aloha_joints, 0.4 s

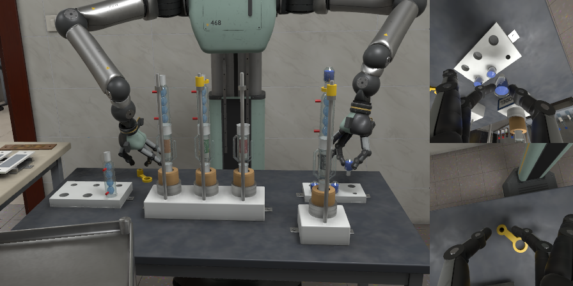R joints 78 55 -125 107 -63 1 55, 273 -323 53, -42 4 -91, 11 99 0, 34, tips 0 -27 145, 23 102 129, 0 25 147, -23 102 129. L joints 84 74 -116 111 -45 -9 -15, 448 358 123, 19 -18 -96, 71 70 1, 20, tips 0 20 144, 23 -85 142, 0 -17 145, -23 -87 141. Torso joints 794. Base. Camera 1784 99 611, -95 -10 -31, -9 100 -3
[1.466, 1.293, -2.022, 1.938, -0.789, -0.164, -0.253, 0.16, 0.000, 0.020, 0.144, 0.023, -0.085, 0.142, 0.000, -0.017, 0.145, -0.023, -0.087, 0.141, 1.358, 0.967, -2.182, 1.865, -1.092, 0.025, 0.959, 0.27, 0.000, -0.027, 0.145, 0.023, 0.102, 0.129, 0.000, 0.025, 0.147, -0.023, 0.102, 0.129, 0.794, 0.000, 0.000, 0.000]

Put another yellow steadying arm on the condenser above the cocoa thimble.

[1.596, 1.198, -1.929, 2.117, -1.008, -0.189, 0.047, 0.04, 0.000, 0.007, 0.140, 0.023, -0.088, 0.140, 0.000, 0.002, 0.138, -0.023, -0.081, 0.144, 1.359, 0.968, -2.182, 1.866, -1.092, 0.025, 0.959, 0.27, 0.000, -0.027, 0.145, 0.023, 0.103, 0.129, 0.000, 0.025, 0.147, -0.023, 0.102, 0.129, 0.794, 0.000, 0.000, 0.000]
